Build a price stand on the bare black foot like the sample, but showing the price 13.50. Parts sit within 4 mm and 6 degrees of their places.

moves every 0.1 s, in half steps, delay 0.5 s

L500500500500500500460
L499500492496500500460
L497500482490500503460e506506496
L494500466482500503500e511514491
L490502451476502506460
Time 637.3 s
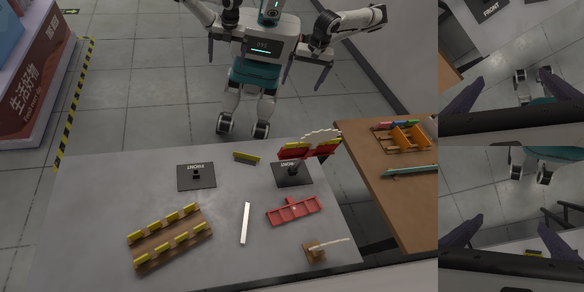C555 R514654471500600500597500476128e460600521 L592653439500600500403500523128e655598478

L490502441473500508460
L489502437471500508460
L490502439470500506479
L490500447472500506500e516516493
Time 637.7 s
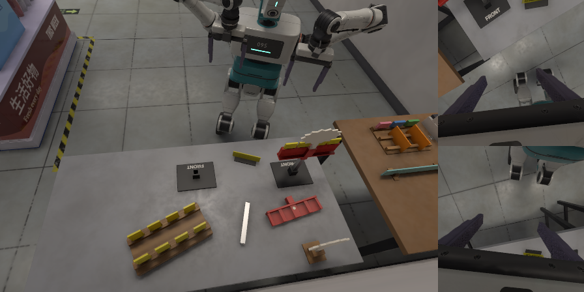C555 R514654471500600500597500476128e460600521 L592653436499600495403500523105e656599478

L493500458476500508500e517518491
L496500472482500505500
L497498486490500503500
hold
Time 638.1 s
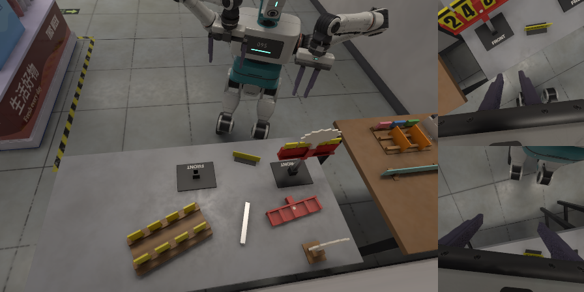C555 R514654471500600500597500476128e460600521 L590654423494596474403500524034e658601477

hold
hold
R500494500 L500496500
R500480500e500482500 L500482500e500482500
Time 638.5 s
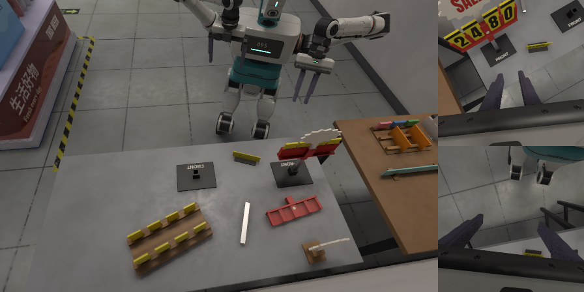C555 R514654471500600500597500476128e460600521 L588654415490591460403500523034e661604476

R500464500e500464500 L500464500e500464500
R500454500e500456500 L500452500e500456500
R500450500e502456500 L500450500e498456500
R500452500e502458500 L500454500e498458500
R500460500e500460500 L500460500e500460500
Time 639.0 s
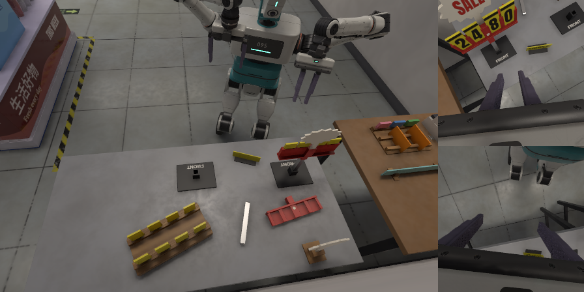C555 R514653471500600500597500476128e460600521 L588653415490591459403500524034e661604476

R500472500e498462500 L500470500e502462498
R500488500e496476500 Le502476498
hold
hold
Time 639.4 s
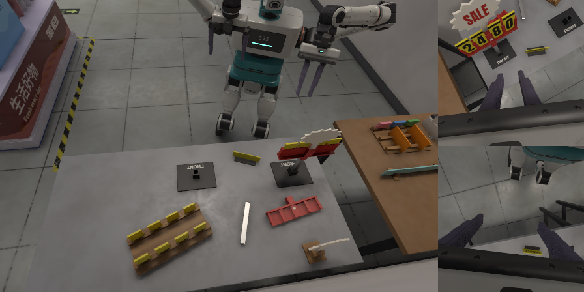C555 R514642471500600500597500476128e460591521 L588642415490591459403500524034e661595476

hold
hold
B501500499
B508500490
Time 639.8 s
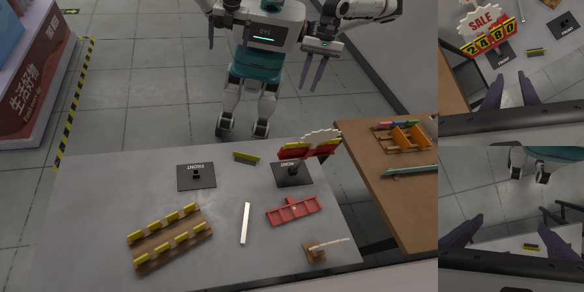C555 R514637471500600500597500476128e460584521 L588637415490591459403500524034e661588476

B521499473
L496502496 B535499456
B545498445
R496502498 L496502496 B548498441
R498500502 B544498444
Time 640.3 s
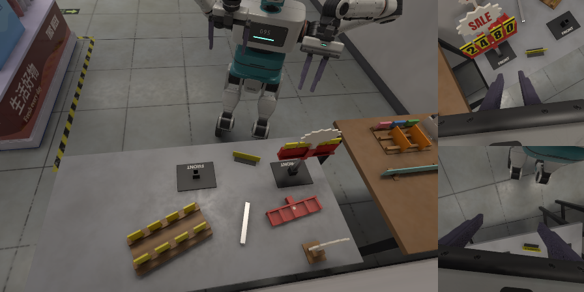C555 R514637471500600500597500476128e460584521 L588637415490591459403500524034e661588476

B536498455
B523499471
L504498502 B510500490
R504498502 L508496503 B507500507
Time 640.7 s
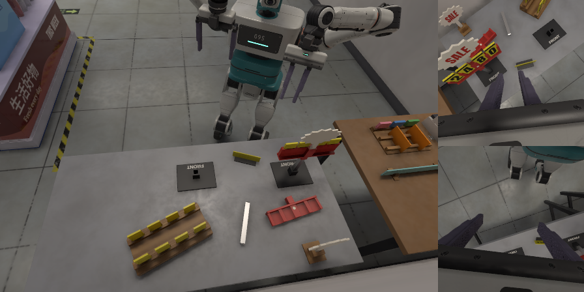C555 R499637464500600500593500463128e454584522 L564637397484591461407500537034e648588452

B517500522
B532501535
R497502492 L497506492 B546502546
B554502554
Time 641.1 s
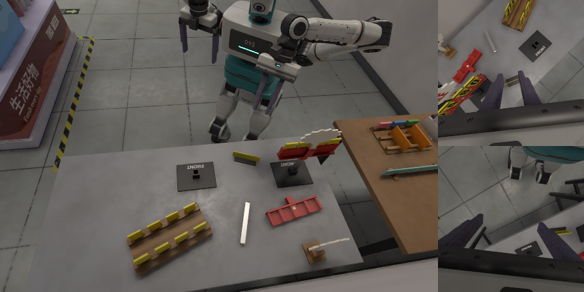C555 R484638459501600500588500452128e446584523 L541637385480591464412500548034e629588426

R502500498 B559503559
B561503561
R502500498 B560503561
B556503557
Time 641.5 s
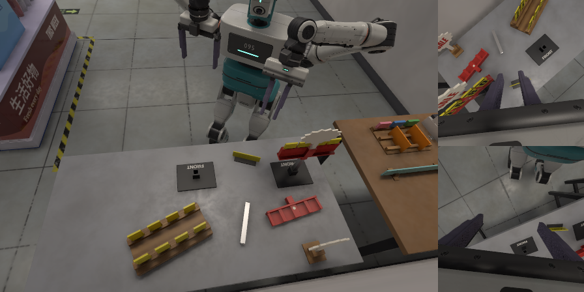C555 R486637445500600500591500459128e443584509 L548637377483591461409500541034e631588424

B549503550
B539502540
B527501529
B514500515
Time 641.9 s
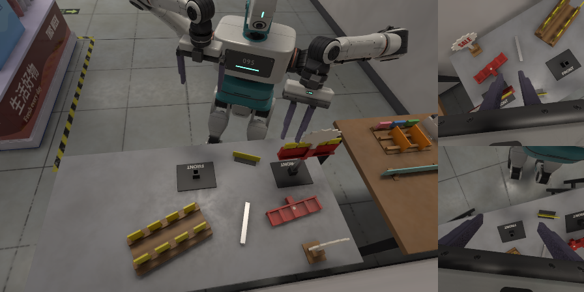C555 R490637409500600500597500476128e436584465 L564637353490591459403500524034e637588415

R498498504 L498498504 B504500509
B499500518
R500500502 B499500536
L504500500 B501500550
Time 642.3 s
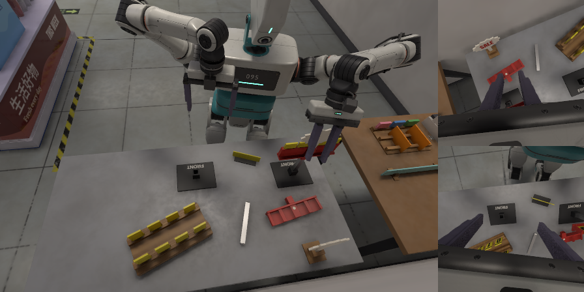C555 R498637381500600501600500490128e438584427 L580637336496591458400500510034e643588408

B502500555
B501500551
B501500539
B501500521
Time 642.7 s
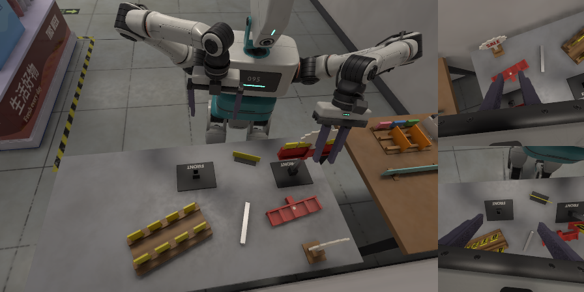C555 R502637378500600500600500496128e439584418 L586637337498591458400500504034e645588410

L498500498
L496500498
R498500500
hold
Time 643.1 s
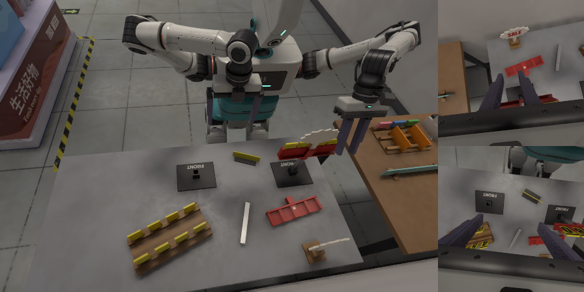C555 R517637372500600500599500512128e447584402 L606637346505591458401500488034e653588427

R500500500
hold
hold
R505516486500502500460
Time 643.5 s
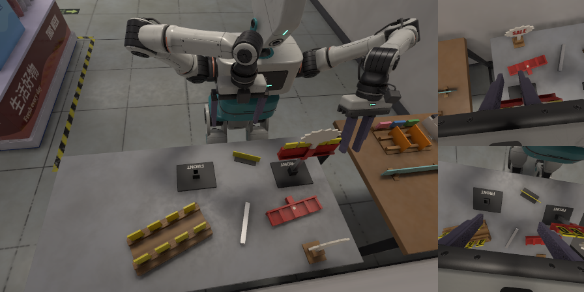C555 R518637371500600500599500514128e450584399 L608637347506591458401500486034e654588430

R512532469500506502460
R519550455500508502460
R524564444500510502500
R526572438500510500460e533516461
R525576436500510500460e535518463
R525576436498510500474
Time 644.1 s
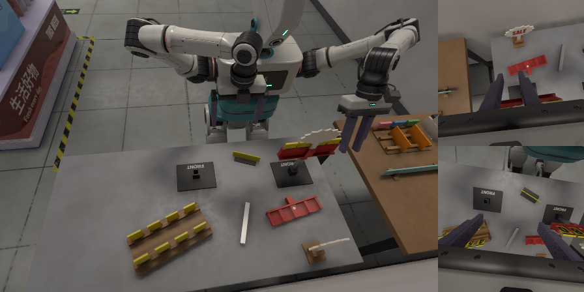C555 R519638370500600500599500513128e450584398 L608637347506591458401500486034e654588430

R525576436496510500500
R526578438496510500500
R524580440496510498500
R522580442496510498500e536534467
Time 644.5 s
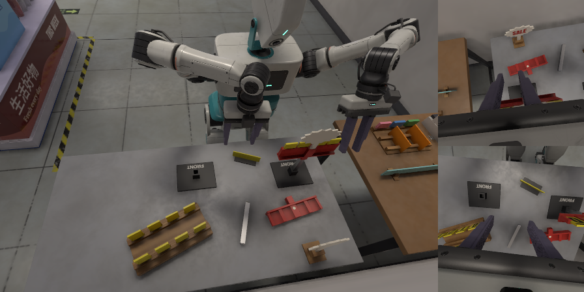C555 R524652359499600501600501506072e457587390 L608637347506591458401500486034e654588430

R522582442494512498500e540532471
R524582442494512498500
R522582442494510500500
R520584444494510500500
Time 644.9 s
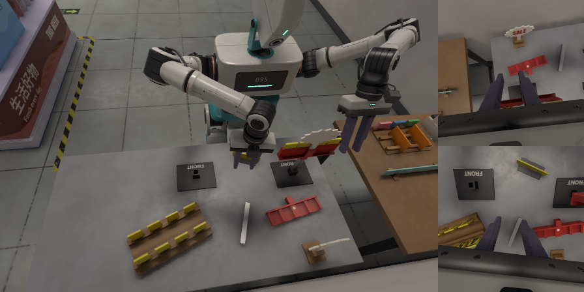C555 R529669345498600500600502498046e465594381 L608637347506591458401500486034e654588430

R518584451496510498500
R511582463494508498500
R506576475490506499500
R501558486e508522493
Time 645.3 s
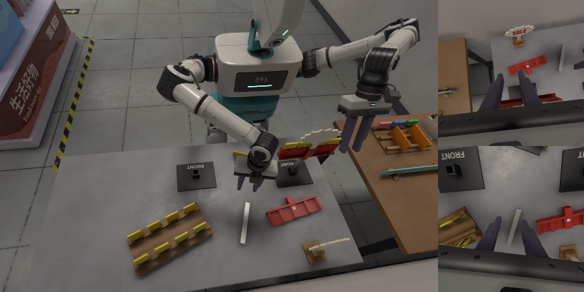C555 R534687332498600498599502490046e474603373 L608637347506591458401500486034e654588430

R500542494e506516496
R500522498498500498500e502506498
hold
hold
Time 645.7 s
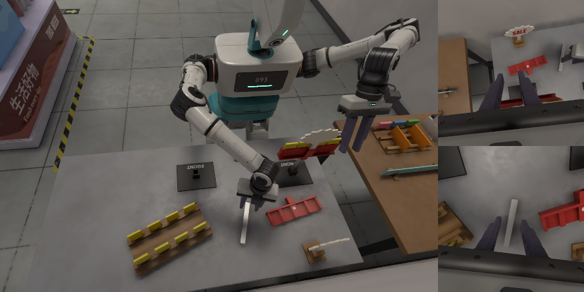C555 R538706322497600495598502483046e482615367 L608637347506591458401500486034e654588430

hold
R498512498e496518494
R496526496e491534491
R498530496
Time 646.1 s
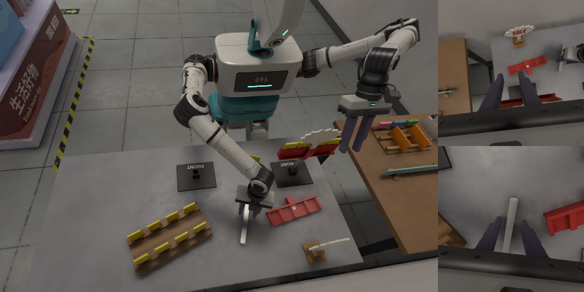C555 R538716320498600492598500481046e484619366 L608637347506591458401500486034e654588430

R500524498
R500514500
hold
hold
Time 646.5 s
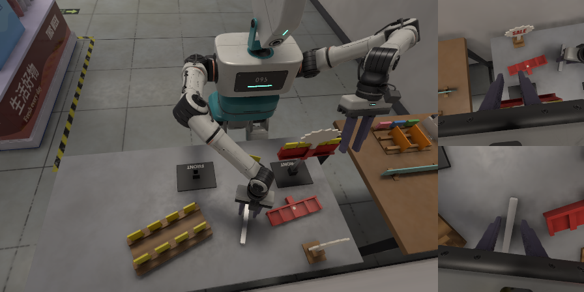C555 R538717320498600491598500481046e483620366 L608637347506591458401500486034e654588430

R500500500500502500460
R500500500500502500460
R500500500500500500460
R500500500500500500460
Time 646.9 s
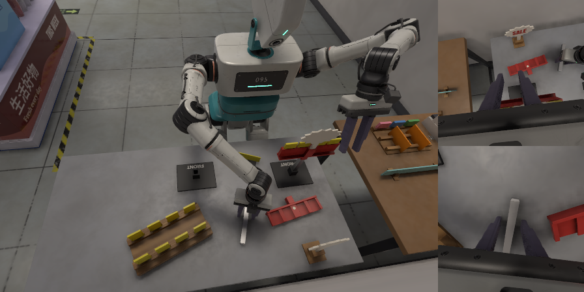C555 R538722319498600491598500481046e483624365 L608637347506591458401500486034e654588430

hold
hold
hold
hold
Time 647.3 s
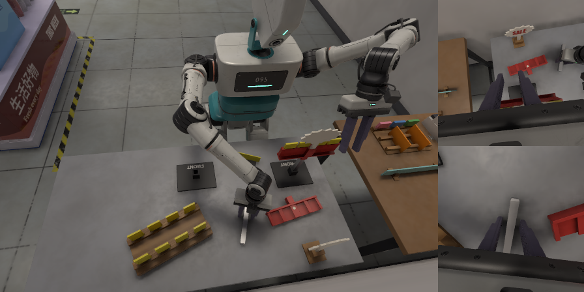C555 R537722319498600491598500480029e483625365 L608637347506591458401500486034e654588430

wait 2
R500480500
R500458500
R496442504506502496500
R491440513511506491500
R487450519515510485500
R482468525521512480500
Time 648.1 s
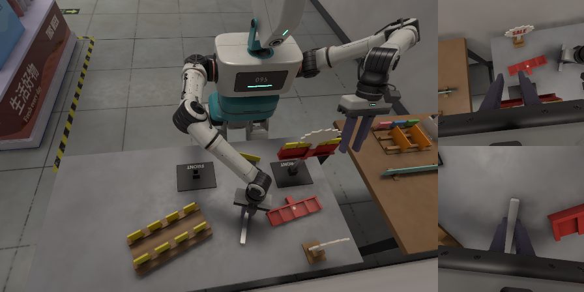C555 R537722319498600491598500480017e483625365 L608637347506591458401500486034e654588430

R478476526522514478500
R478480526522516476500
R474482526522516476500
R472482526522516476500
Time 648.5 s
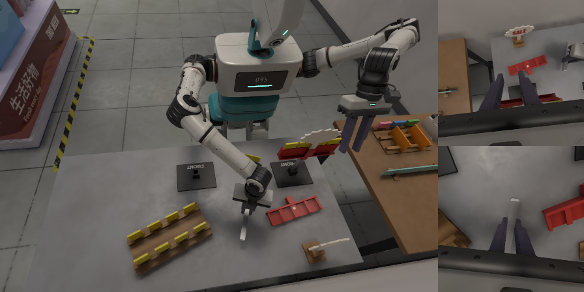C555 R536710321503600497597496477017e478620366 L608637347506591458401500486034e654588430

R470478526522516476500
R468476528522514478500e441512522
R468476530522514478500e442514526
R466478533522516476500e440518528
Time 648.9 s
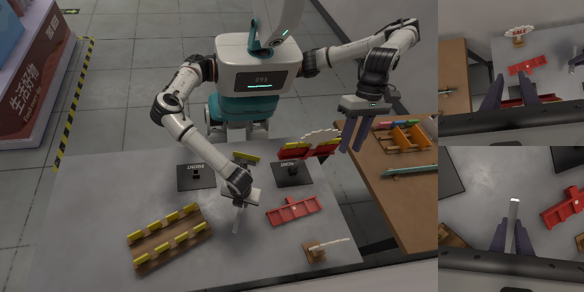C555 R531704327521597512592485465017e465621368 L608637347506591458401500486034e654588430

R466478533522516476500
R466476533521516478500
R468476534521516478500
R466476533522518476500
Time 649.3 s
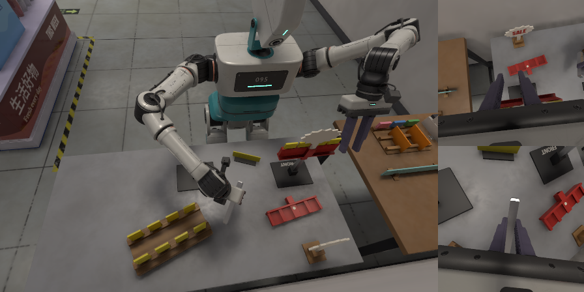C555 R524699333539589524584476451017e451625372 L608637347506591458401500486034e654588430

R464476531522518476500
R462474531521516478500
R462472531521516478500
R460472533521518478500
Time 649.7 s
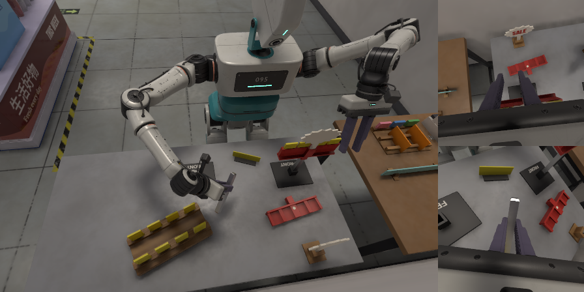C555 R517694340558576531572471436017e438629379 L608637347506591458401500486034e654588430

R460472533521520478500
R460470531521520478500
R460472531522518478500
R460472529522516478500
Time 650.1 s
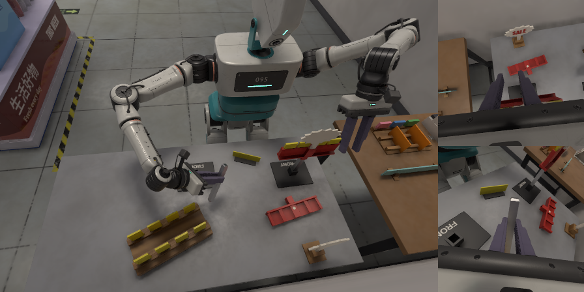C555 R509689347574559533557471423017e426634389 L608637347506591458401500486034e654588430

R460472529522516478500
R462472527523516480500
R466476525525516480500
R469482520525516482500
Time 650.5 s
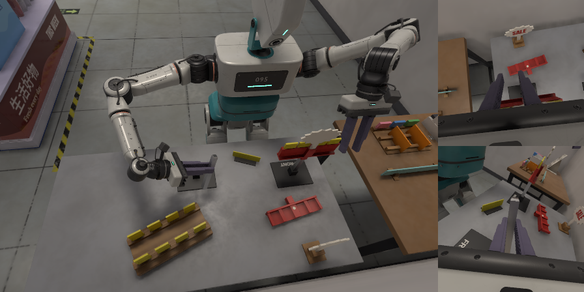C555 R500682354587541528540477411017e416638402 L608637347506591458401500486034e654588430

R473506514521512484500
R480528507515508489500
R490538503510504493500
R498536500
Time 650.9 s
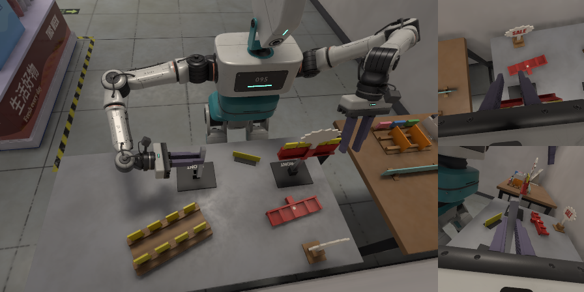C555 R491676360595522521524488404017e410640414 L608637347506591458401500486034e654588430

R500522500
hold
hold
hold
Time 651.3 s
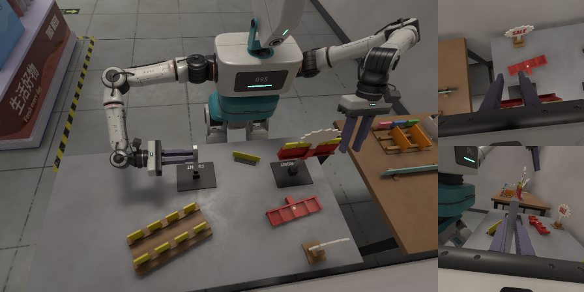C555 R486679363598509515515500401017e409641420 L608637347506591458401500486034e654588430

R500506502500502502500
R498514504500504502500
R498518502
R500516500
R500510500
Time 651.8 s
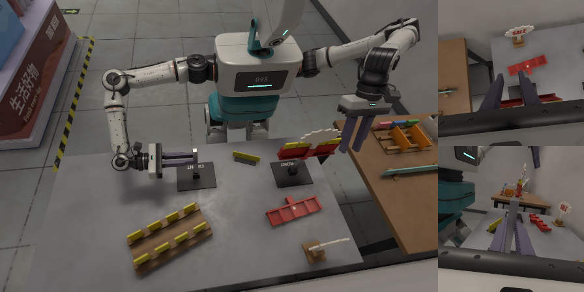C555 R486683363598509515515500401017e409642418 L608637347506591458401500486034e654588430

hold
hold
hold
R500516500
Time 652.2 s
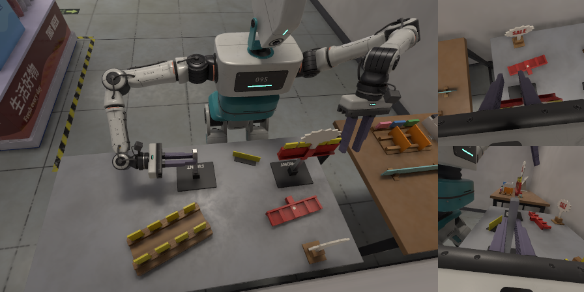C555 R486685363599510513513501401017e409642419 L608637347506591458401500486034e654588430

R500530500
R500532500
R500526500500500500525
R500516500
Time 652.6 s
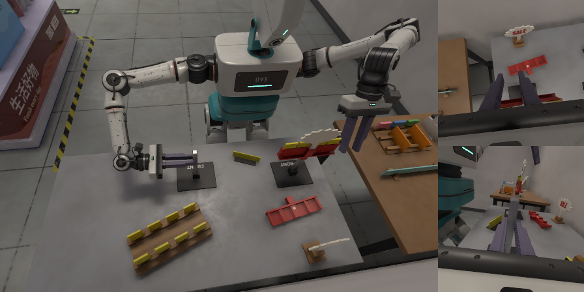C555 R486686363599510514514501401017e409643418 L608637347506591458401500486034e654588430

R500508500
hold
hold
hold
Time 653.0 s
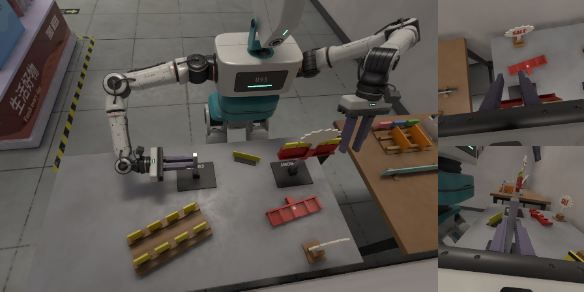C555 R486692363599509514514501401017e410644416 L608637347506591458401500486034e654588430

hold
hold
hold
hold
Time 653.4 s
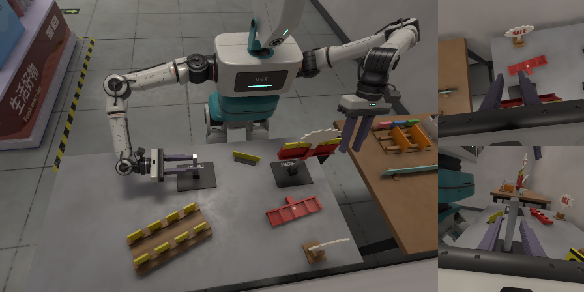C555 R486694363599509514514501401042e410644415 L608637347506591458401500486034e654588430

hold
hold
hold
hold
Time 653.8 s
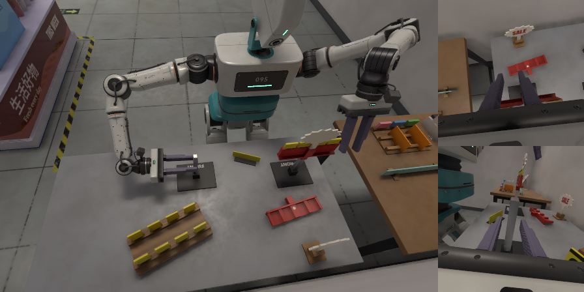C555 R486694363599509514514501401042e410644415 L608637347506591458401500486034e654588430

hold
hold
hold
hold
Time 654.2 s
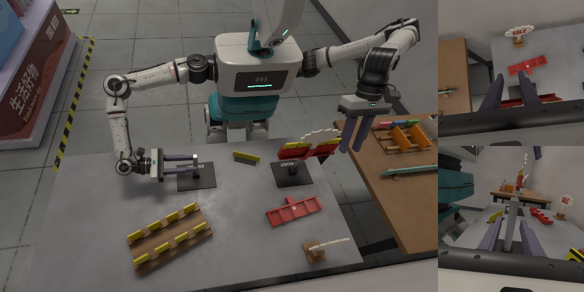C555 R486694363599509514514501401042e410644415 L608637347506591458401500486034e654588430

hold
R496500500
R478498498
R460494495500500500540
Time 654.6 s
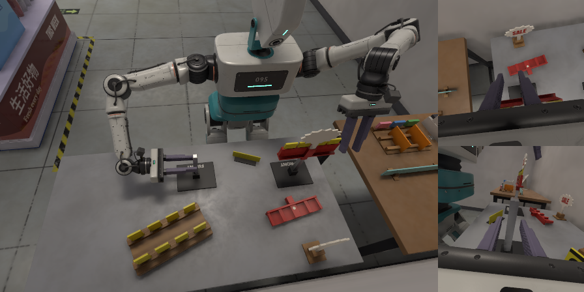C555 R486694363599509514514501401042e410644415 L608637347506591458401500486034e654588430

R460486495510502503500
R470478498521502507500
R492472503527502508500
R516472503531504510500
R528474504533506512500
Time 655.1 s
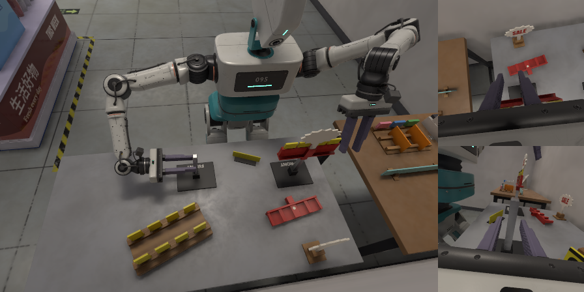C555 R483694363599510514514501401042e410644415 L608637347506591458401500486034e654588430

R534476502533506514500
R536478499533506514500
R536482497533508512500
R536484493533510514500
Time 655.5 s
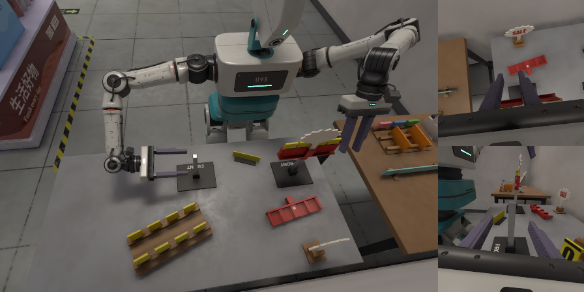C555 R477689362598512514512514402082e409643418 L608637347506591458401500486034e654588430

R535488489531510514500
R535492485531510514500
R535496479531512514500
R532500474531512514500
